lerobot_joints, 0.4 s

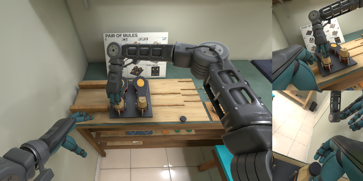R joints 99 48 -108 76 137 -86 -100, 532 -259 1022, -1 3 -100, -53 85 3, 42, tips 15 18 124, 24 76 125, 6 76 125, -10 40 66. L joints 36 7 -28 120 50 -93 20, 437 -51 1107, -14 -39 -91, -70 69 -18, 96, tips 15 12 123, 21 -106 124, 4 -106 125, -13 -107 122. Torso joints 362. Head -46 50. Camera 213 -56 1521, 44 -46 -77, -72 -69 0
{"right_j1.pos": 99.0, "right_j2.pos": 48.4, "right_j3.pos": -107.5, "right_j4.pos": 76.0, "right_j5.pos": 137.3, "right_j6.pos": -86.5, "right_j7.pos": -100.4, "right_grip.pos": 44, "right_thumb_x.pos": 14.8, "right_thumb_y.pos": 18.3, "right_thumb_z.pos": 124.5, "right_index_x.pos": 24.0, "right_index_y.pos": 75.6, "right_index_z.pos": 125.5, "right_middle_x.pos": 6.3, "right_middle_y.pos": 75.9, "right_middle_z.pos": 125.3, "right_ring_x.pos": -10.0, "right_ring_y.pos": 40.3, "right_ring_z.pos": 66.0, "left_j1.pos": 36.1, "left_j2.pos": 7.1, "left_j3.pos": -28.3, "left_j4.pos": 120.2, "left_j5.pos": 49.9, "left_j6.pos": -93.1, "left_j7.pos": 19.6, "left_grip.pos": 100, "left_thumb_x.pos": 15.0, "left_thumb_y.pos": 12.0, "left_thumb_z.pos": 123.1, "left_index_x.pos": 21.1, "left_index_y.pos": -105.7, "left_index_z.pos": 124.2, "left_middle_x.pos": 4.0, "left_middle_y.pos": -106.2, "left_middle_z.pos": 125.3, "left_ring_x.pos": -12.5, "left_ring_y.pos": -106.9, "left_ring_z.pos": 121.5, "t1.pos": 361.6, "pan.pos": -46.4, "tilt.pos": 50.3}

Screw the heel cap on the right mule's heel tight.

{"right_j1.pos": 98.3, "right_j2.pos": 33.0, "right_j3.pos": -109.0, "right_j4.pos": 64.3, "right_j5.pos": 125.9, "right_j6.pos": -111.6, "right_j7.pos": -141.6, "right_grip.pos": 45, "right_thumb_x.pos": 14.9, "right_thumb_y.pos": 18.4, "right_thumb_z.pos": 124.5, "right_index_x.pos": 24.2, "right_index_y.pos": 76.5, "right_index_z.pos": 125.5, "right_middle_x.pos": 6.3, "right_middle_y.pos": 75.8, "right_middle_z.pos": 125.2, "right_ring_x.pos": -10.0, "right_ring_y.pos": 40.5, "right_ring_z.pos": 65.5, "left_j1.pos": 36.2, "left_j2.pos": 7.1, "left_j3.pos": -28.2, "left_j4.pos": 120.2, "left_j5.pos": 50.0, "left_j6.pos": -93.2, "left_j7.pos": 19.7, "left_grip.pos": 100, "left_thumb_x.pos": 15.0, "left_thumb_y.pos": 12.0, "left_thumb_z.pos": 123.1, "left_index_x.pos": 21.1, "left_index_y.pos": -105.7, "left_index_z.pos": 124.2, "left_middle_x.pos": 4.0, "left_middle_y.pos": -106.2, "left_middle_z.pos": 125.3, "left_ring_x.pos": -12.6, "left_ring_y.pos": -106.9, "left_ring_z.pos": 121.5, "t1.pos": 360.3, "pan.pos": -46.3, "tilt.pos": 50.3}
